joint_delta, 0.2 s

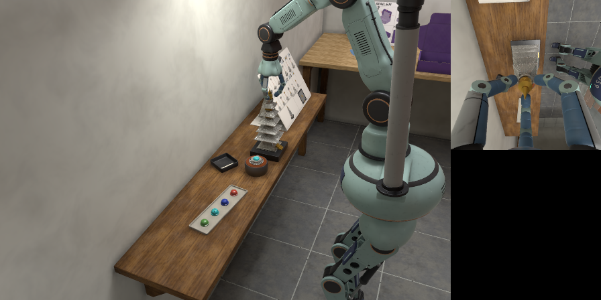R joints 18 16 106 2 52 -167, 437 -140 280, 0 0 -100, -85 53 0, 34, tips 0 -25 147, 22 12 146, -22 12 146. Torso joints 309. Base. Camera -70 1236 961, 39 -74 -54, -90 -44 -5

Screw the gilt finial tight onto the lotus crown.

R500500500500500501491t500505500i496498500m503498500
